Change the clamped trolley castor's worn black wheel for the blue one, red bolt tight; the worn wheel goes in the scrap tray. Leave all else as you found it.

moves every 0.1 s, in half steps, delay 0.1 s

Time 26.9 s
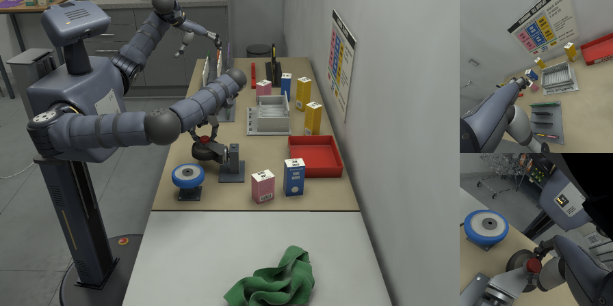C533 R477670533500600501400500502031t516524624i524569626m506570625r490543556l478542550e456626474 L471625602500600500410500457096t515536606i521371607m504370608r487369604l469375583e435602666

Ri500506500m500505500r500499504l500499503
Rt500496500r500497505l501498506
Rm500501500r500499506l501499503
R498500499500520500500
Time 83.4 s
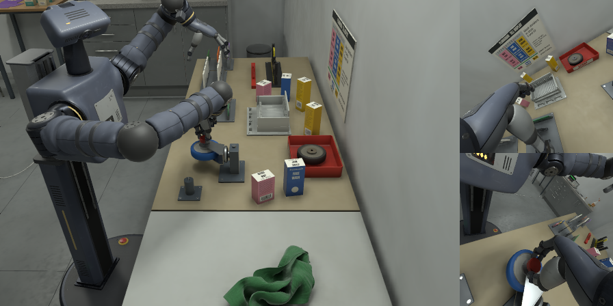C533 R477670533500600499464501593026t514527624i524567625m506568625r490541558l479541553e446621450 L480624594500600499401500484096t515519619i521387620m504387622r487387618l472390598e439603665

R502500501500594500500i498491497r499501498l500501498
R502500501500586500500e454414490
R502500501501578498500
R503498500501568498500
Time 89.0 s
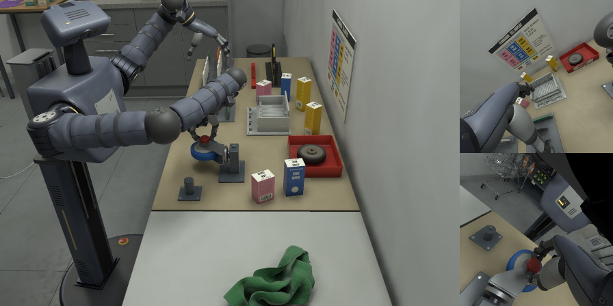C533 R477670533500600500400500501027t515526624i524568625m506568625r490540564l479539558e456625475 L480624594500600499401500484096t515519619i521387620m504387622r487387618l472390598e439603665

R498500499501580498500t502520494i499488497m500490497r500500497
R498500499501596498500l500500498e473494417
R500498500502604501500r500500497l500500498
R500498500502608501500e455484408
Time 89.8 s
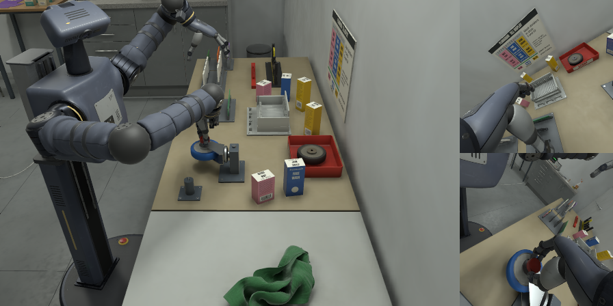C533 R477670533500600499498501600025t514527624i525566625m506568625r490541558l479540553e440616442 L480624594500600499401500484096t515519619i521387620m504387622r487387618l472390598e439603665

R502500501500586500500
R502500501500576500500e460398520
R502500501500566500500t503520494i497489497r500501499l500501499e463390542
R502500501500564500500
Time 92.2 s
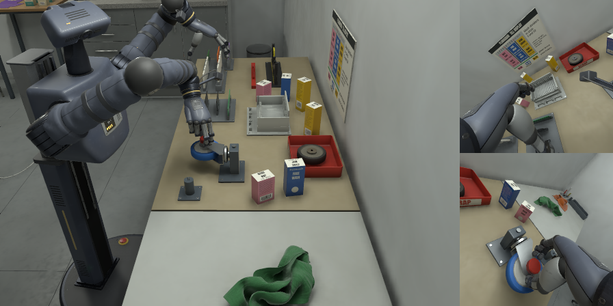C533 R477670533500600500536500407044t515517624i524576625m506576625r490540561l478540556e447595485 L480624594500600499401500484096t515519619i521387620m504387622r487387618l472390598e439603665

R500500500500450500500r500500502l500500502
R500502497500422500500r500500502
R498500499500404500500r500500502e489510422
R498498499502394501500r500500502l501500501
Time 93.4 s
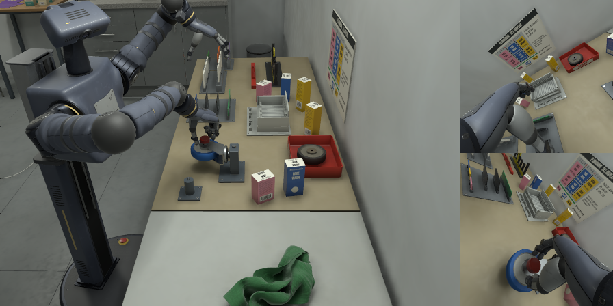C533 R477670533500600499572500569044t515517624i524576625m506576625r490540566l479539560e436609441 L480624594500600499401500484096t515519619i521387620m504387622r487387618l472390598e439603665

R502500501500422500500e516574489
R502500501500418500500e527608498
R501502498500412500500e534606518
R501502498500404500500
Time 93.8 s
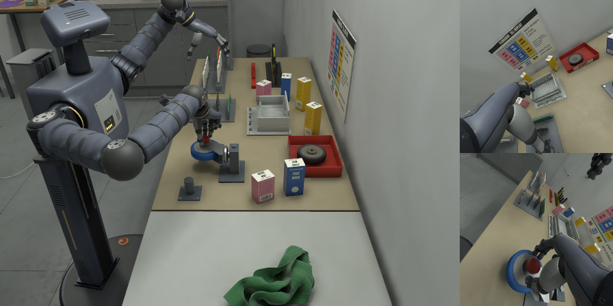C533 R477670533500600500519500598044t515517624i524576625m506576625r490540566l479539560e439626438 L480624594500600499401500484096t515519619i521387620m504387622r487387618l472390598e439603665

R500500500500398500500
R499500502501394498500
R499500502501392498500e545500582 Le501500498
R500500500498392499500
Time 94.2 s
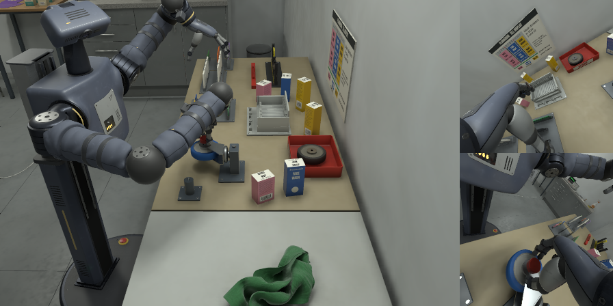C533 R477670533500600501444499583044t515517624i524576625m506576625r490540566l479539560e448638450 L480624594500600499401500484096t515519619i521387620m504387622r487387618l472390598e439603665

R500500500498392499500e537470594
R502500501498398499500e524442584
R500500500497412498500t500501500e514430571
R500500500498440499500t500509500i500491500m501491500e507452550
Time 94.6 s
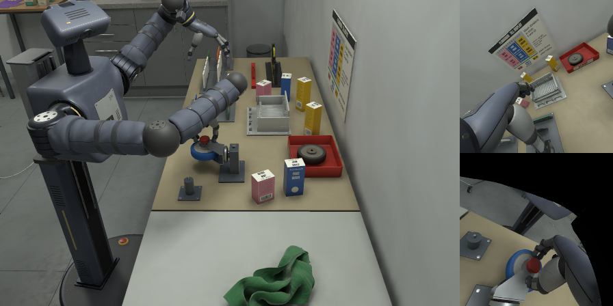C533 R477671533500600501402499519044t515517624i524576625m506576625r490540566l479539560e456631469 L480624594500600499401500484096t515519619i521387620m504387622r487387618l472390598e439603665

R501498498500470500500t500512500i500488500m501488500
Rt500512500i500488500m500488500e500488507
Rt500501500i499500500m500500499
Rt501509498i499498499m499497498r500500498l500501498
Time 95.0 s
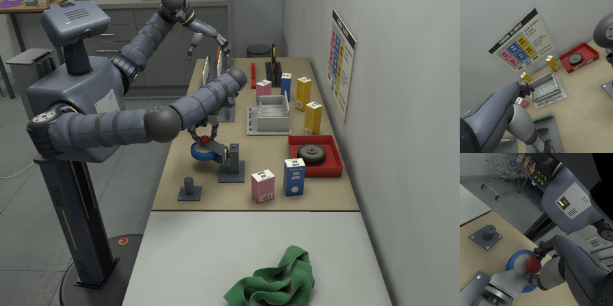C533 R477670533499600500400499499028t515524625i524567626m506568626r490540566l479539560e456624476 L480624594500600499401500484096t515519619i521387620m504387622r487387618l472390598e439603665

R500502500t502517494i499494497m500493496r500500497l501500497
R500500500498522499500t502520494i499491498m500491497l501501497
R498500499498556499500t501514496i499492498r500500497l501501497
R498500499501584498500t501513497r500500497e482498431
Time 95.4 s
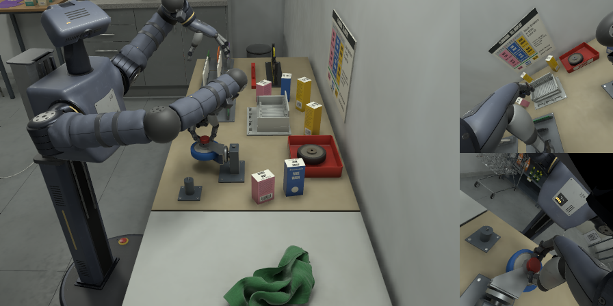C533 R477670533500600499402500519026t515526624i524567625m506568625r490540563l479540556e455625471 L480624594500600499401500484096t515519619i521387620m504387622r487387618l472390598e439603665

R498500499501600498500l500500498
R498500499500606500500t502515496r500500497l500500498e462488408
R500500500502608501500t503518495i499492498m499491497l500500498
R501500498501610498500t503520494i499491498m499490497r500501497l500501498e447468417
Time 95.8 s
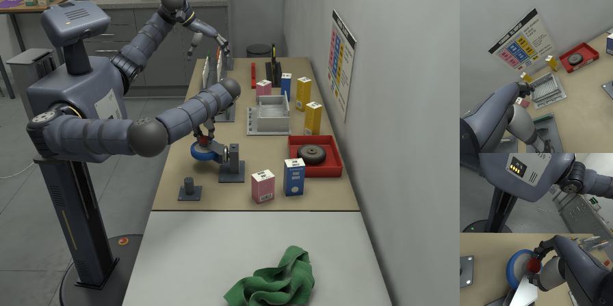C533 R477670533500600499444500583026t515526624i524567625m506567625r490540560l479540554e448622452 L480624594500600499401500484096t515519619i521387620m504387622r487387618l472390598e439603665

R501500498501608498500t503521494l500501498
R500500500501602498500t502518495m500491497r500501498e447436454
R500500500500592500500t502520494i498490497m500490496l500501498
R500500500500582500500t502518495i498491497m500491497r499501499e456406504
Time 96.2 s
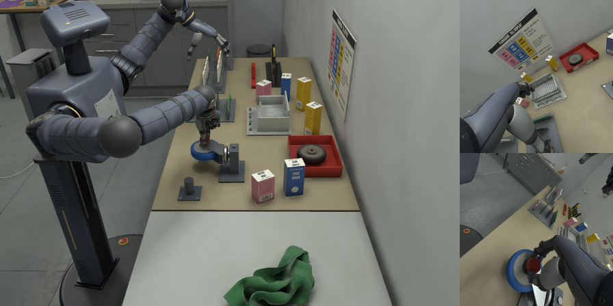C533 R477671533500600499518501598026t515526624i524567625m506567625r490541557l478541552e437609442 L480624594500600499401500484096t515519619i521387620m504387622r487387618l472390598e439603665

R500500500500572500500t503520494i498490497m500490497r499501499
R500500500500564500500t502514496i499493498m500493498e462394549
R502500501500560500500t502514497r500501499
R502500501500558500500
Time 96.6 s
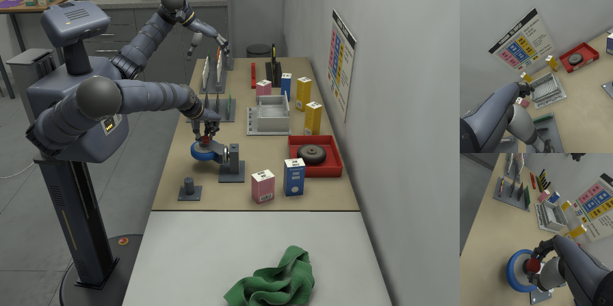C533 R477671533500600500559500581026t515526624i524567625m506567625r490542556l478542551e430592448 L480624594500600500401500484096t515519619i521387620m504387622r487387618l472390598e439603665

R500500500500556500500r500501499e464416591
R500500500500556500500e484458558
R500500500502556501500e506494522
R501500498502564501500t503517495i498492498m500492497e524516505
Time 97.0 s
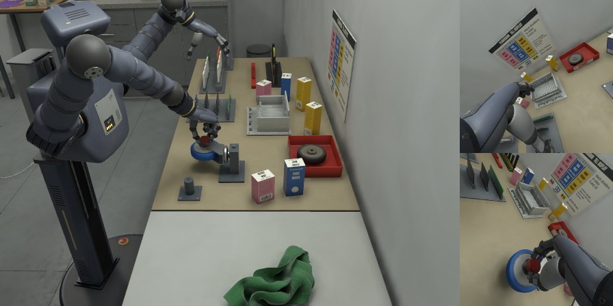C533 R477670533500600499587500550026t514526624i524567625m506567625r490543556l478542550e423575464 L480624594500600499401500484096t515519619i521387620m504387622r487387618l472390598e439603665

R500500500500584500500t503516496e544532511
R502500501500602500500t502515496i498493499m500493498e562546527 L500500500
R502500501500608500500t501516495i498492498e556534555
R500500500500608500500t502519495i499491498m500492497
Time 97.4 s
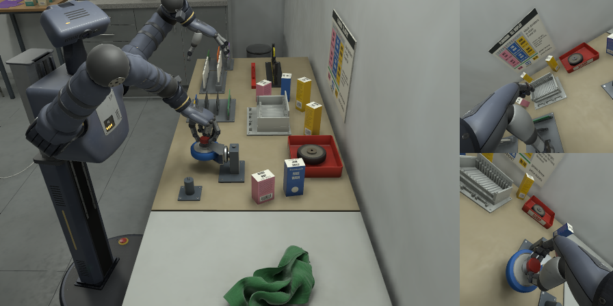C533 R477670533500600501599500485026t515526624i524567625m506567625r490543556l478542550e432581467 L480624594500600499401500484096t515519619i521387620m504387622r487387618l472390598e439603665

R500500500499610502500t502522494i499490498m500491497
R500500500499606502500t502513497i499494499m500494498e542536567
R500500500500596500500t501502500i499499500m500499500e557570531
R501502498500574500500t501498500i499501500m500501500e552574512
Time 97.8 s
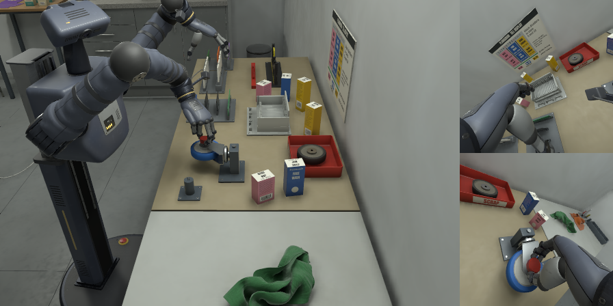C533 R477670533501600500551500414027t514526624i524567626m506567625r490543556l478542550e444590485 L480624594500600499401500484096t515519619i521387620m504387622r487387618l472390598e439603665

R501502498500538503500t501497500i500503500m500502500
Rt501497500i500504500m500504500
R497498500500502500500t501495500i500507500m500507500r500499501l500499501
Rt500495500i500506500m500507500r500499502l501497503
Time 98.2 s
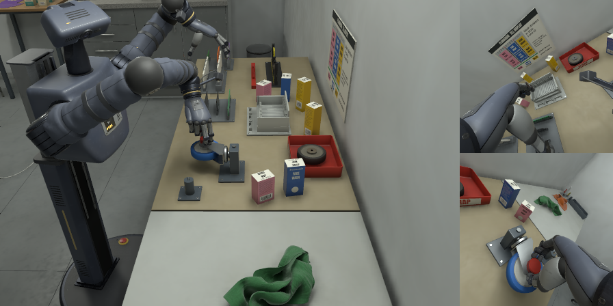C533 R477671533500600500536500407033t515522624i524570626m506570625r490543556l478542550e447595485 L480624594500600499401500484096t515519619i521387620m504387622r487387618l472390598e439603665

Rr500500505l500499504
Ri500502500r500499504l501498504
R500500500500486500500r500499507l500499505e507514485
R500500500500454500500e509522459
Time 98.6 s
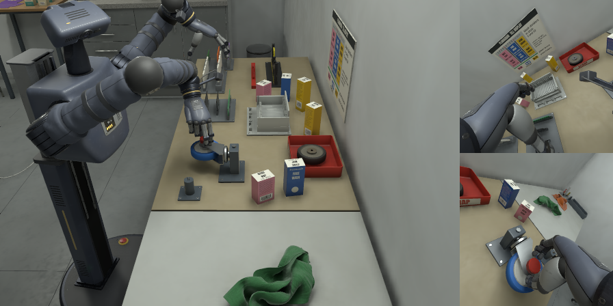C533 R477670533500600500537500407043t515518624i524576626m506576625r490541560l479539555e447595486 L480624594500600499401500484096t515519619i521387620m504387622r487387618l472390598e439603665

R501502498500422500500r500499505l500500503
R500500497500404500500r500500502
R498500499502396501500l501500502e477500412
R498500499502392501500
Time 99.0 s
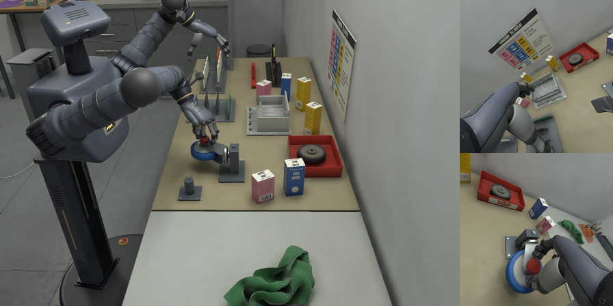C533 R477671533500600500584500445044t515517624i524576626m506576625r490540566l478539558e447598474 L480624594500600499401500484096t515519619i521387620m504387622r487387618l472390598e439603665

R498500499501392498500
R500500500501392498500e466534399
R501500498500396500500
R498500499502406501500
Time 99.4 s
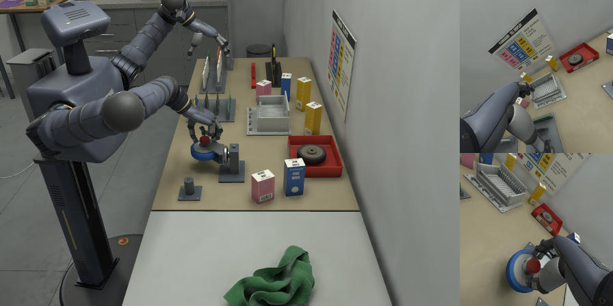C533 R477671533500600499594500534044t515517624i524576626m506576625r490541566l479539560e439605447 L480624594500600499401500484096t515519619i521387620m504387622r487387618l472390598e439603665

R500500500502416501500e477536447
R503500500502420501500
R503500500502424501500
R502498501501424498500e512570484
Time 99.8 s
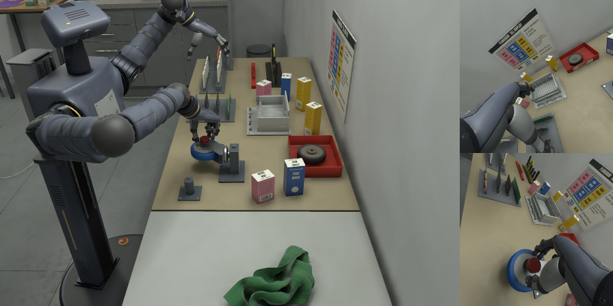C533 R477671533499600499563501578044t515517624i524576626m506576625r490541566l479539560e436611440 L480624594500600499401500484096t515519619i521387620m504387622r487387618l472390598e439603665

R500500500501420498500e527604498
R501502498500414500500e535610517
R501502498500406500500
R500500500500398500500
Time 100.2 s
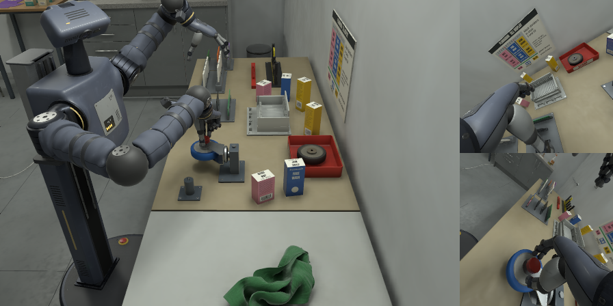C533 R477671533500600500505500600044t515517624i524576626m506576625r490541566l479539560e441630439 L480624594500600500401500484096t515519619i521387620m504387622r487387618l472390598e439603665

R499500502500394500500
R499500502500392500500e548506582
R502500501500390497500e543486588 Le500500500
R502500501500390497500e538478595
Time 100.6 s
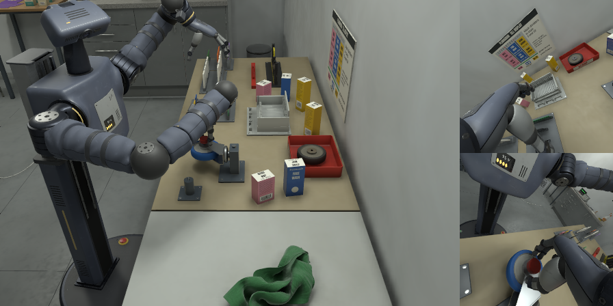C533 R477671533500600501424499565044t515517624i524576626m506576625r490541566l479539560e452636459 L480624594500600499401500484096t515519619i521387620m504387622r487387618l472390598e439603665

R500500500498396499500e527454586
R500500500497410498500e517428576
R500498500497432498500t500508500i500492500m501492500e508442556
R498500499498464499500t500512500i500487500m501488500
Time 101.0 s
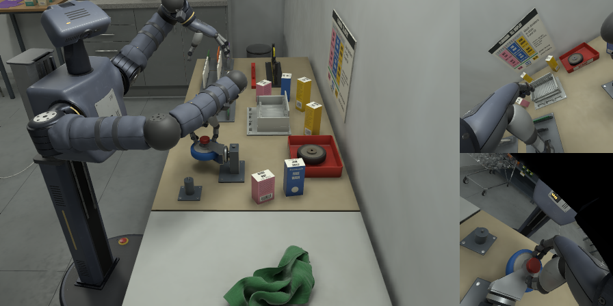C533 R477670534500600500400500508043t515517624i524576626m506576625r490541566l479539560e456628472 L480624594500600499401500484096t515519619i521387620m504387622r487387618l472390598e439603665

R501502498500488500500t500512500i500488500m500488500e500488510
R502500497t500499500m500494500
Rt501504499i499496499m500498499
Rt502512496i499493497m500494496r500500498l500501498
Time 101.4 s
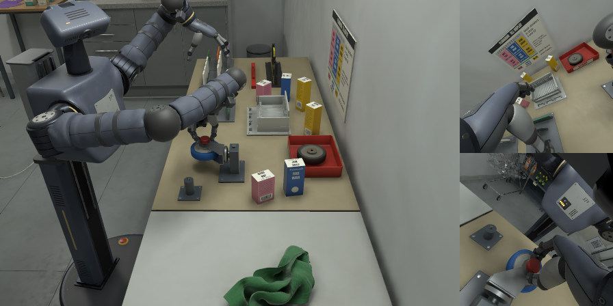C533 R477670533500600501400500497029t514523625i524567627m506567627r490541566l479539560e456624476 L480624594500600499401500484096t515519619i521387620m504387622r487387618l472390598e439603665

R501502498498518499500t502522494i498490496m499491495r500500497l501500497
R501500498500550500500t502522493i498488496m499489495
R501500498500580500500t503521494r500500497l501500497e483498437
R500500497500598500500r500500497
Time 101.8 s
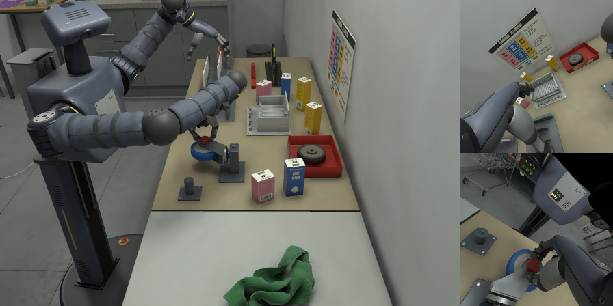C533 R477671533500600500403500523026t514526624i524566625m506567625r490540563l479539557e456625472 L480624594500600499401500484096t515519619i521387620m504387622r487387618l472390598e439603665

R498498499500606500500l500500498e463490406
R501500498500610500500r500500497l500500498e455478408
R501500498501610498500
R501500498501610498500r500501497l500501498e443456426
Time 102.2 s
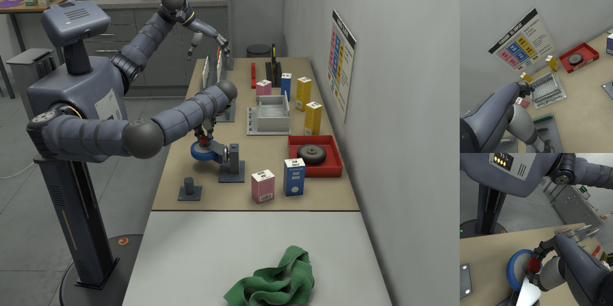C533 R477671533500600499449501586026t514526624i524566625m506567625r490540560l479539554e448622454 L480624594500600499401500484096t515519619i521387620m504387622r487387618l472390598e439603665

R501500498501604498500
R501500498501594498500e449424471
R500498500501586498500i498487496r499501498l500501499
R500498500501576498500e457398523
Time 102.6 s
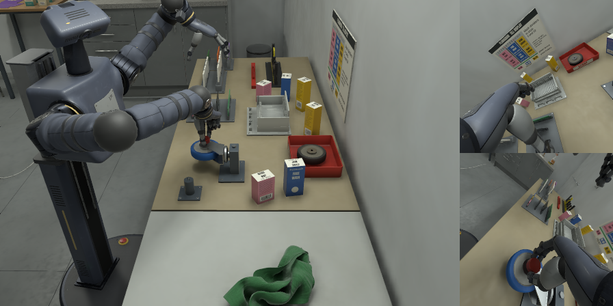C533 R477671533500600499522501598026t514526624i524566625m506567625r490541558l479540553e437609442 L480624594500600499401500484096t515519619i521387620m504387622r487387618l472390598e439603665

R500500500500566500500
R500500500500560500500m500490497r500501499l500501499e461388574
R500500500500558500500
R500500500500556500500
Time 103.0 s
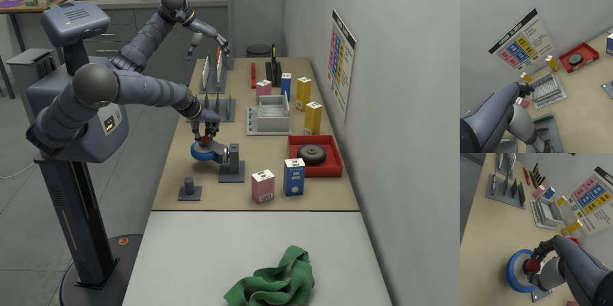C533 R477671533500600500566500575026t514526624i524566625m506566625r490542556l478541551e428586452 L480624594500600500401500484096t515519619i521387620m504387622r487387618l472390598e439603665

R498500499500554500500e472442577
R501500498502554501500e498488526
R501500498502556501500e516510502
R501500498500574500500e535526504
